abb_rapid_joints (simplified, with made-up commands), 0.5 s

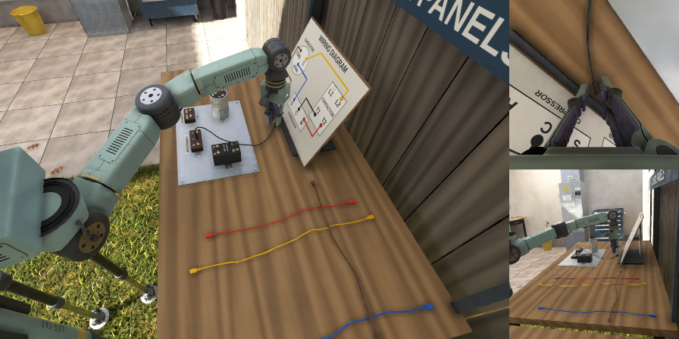R joints -48 102 86 53 84 98 141, 851 241 893, 4 1 -100, -55 83 -2, 19. Torso joints 572. Base. Camera 494 -393 1522, 25 57 -79, 91 -41 -1
MoveAbsJ [-48.3,102.0,85.5,52.7,83.7,98.4,141.0], v10, fine, tool0;
g_MoveTo 18.7;
Set_torso [572.3];
Set_base [0.0,0.0,0.0];

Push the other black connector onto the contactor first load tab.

MoveAbsJ [-46.5,100.2,86.8,49.6,84.0,98.4,141.2], v50, fine, tool0;
Set_base [-0.1,-0.1,0.0];
